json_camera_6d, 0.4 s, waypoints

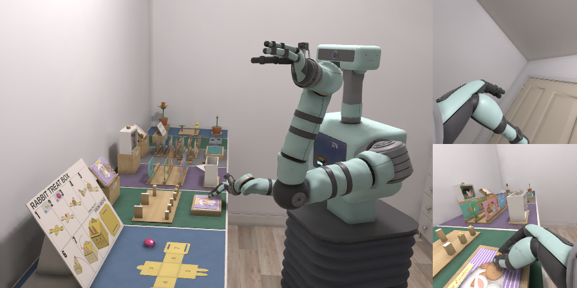R -24 222 1796, -84 52 16, 3 -25 97, 2, tips 14 28 105, 14 48 106, 6 37 57. L 93 -184 836, -98 -9 -16, -17 7 98, 81, tips 13 10 103, 18 -89 104, 3 -89 105. Base. Camera 709, 4 -97 -26
{"right": {"position": [-0.024, 0.222, 1.796], "rotation": [-0.541, -0.819, -0.193, 0.035, -0.251, 0.967], "gripper": 0.002, "thumb": [0.014, 0.028, 0.105], "index": [0.014, 0.048, 0.106], "middle": [0.006, 0.037, 0.057]}, "left": {"position": [0.093, -0.184, 0.836], "rotation": [0.082, -0.993, 0.083, -0.168, 0.068, 0.983], "gripper": 0.081, "thumb": [0.013, 0.010, 0.103], "index": [0.018, -0.089, 0.104], "middle": [0.003, -0.089, 0.105]}, "base": [0.000, 0.000, 0.000]}

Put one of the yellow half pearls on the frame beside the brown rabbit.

{"right": {"position": [-0.025, 0.223, 1.797], "rotation": [-0.542, -0.818, -0.192, 0.035, -0.250, 0.968], "gripper": 0.008, "thumb": [0.014, 0.023, 0.105], "index": [0.013, 0.054, 0.106], "middle": [0.006, 0.037, 0.057]}, "left": {"position": [0.092, -0.184, 0.836], "rotation": [0.082, -0.993, 0.083, -0.168, 0.068, 0.983], "gripper": 0.081, "thumb": [0.013, 0.010, 0.103], "index": [0.018, -0.089, 0.104], "middle": [0.003, -0.089, 0.105]}, "base": [0.000, 0.000, 0.000]}
